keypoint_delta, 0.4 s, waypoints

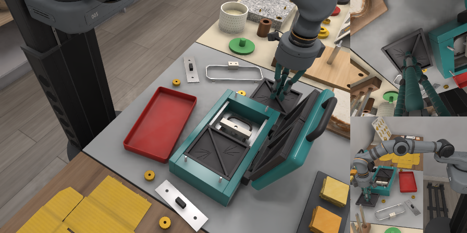R 324 600 596, -1 100 1, -31 0 -95, 13. Base. Camera 647, 1 77 64, 100 -1 0

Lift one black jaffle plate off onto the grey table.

R499528499499500495503500505
